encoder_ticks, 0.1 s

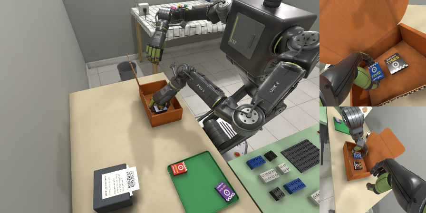R joints 49 60 -42 123 76 -64 4, 436 -171 953, 9 11 -99, 65 75 14, 30, tips 15 24 125, 21 69 125, 4 69 126, -12 70 122, -27 72 109. L joints 60 24 -77 104 28 -87 74, 494 35 820, 0 0 -100, -100 1 0, 53, tips 15 -12 124, 23 -80 125, 7 -81 125, -10 -43 56, -22 -41 51. Torso joints 381. Base. Camera 683 554 1415, -23 -65 -73, -94 33 1
2605,2734,1573,3452,2918,1317,2093,30,15,24,125,21,69,125,4,69,126,-12,70,122,-27,72,109,2729,2320,1172,3236,2363,1063,2894,53,15,-12,124,23,-80,125,7,-81,125,-10,-43,56,-22,-41,51,381,0,0,2048

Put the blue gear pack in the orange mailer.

2603,2735,1573,3451,2919,1319,2092,30,15,24,125,21,69,125,4,69,126,-12,70,122,-27,72,109,2711,2319,1159,3220,2341,1089,2899,38,16,-27,123,23,-73,125,6,-74,124,-10,-43,56,-21,-41,51,382,0,0,2048
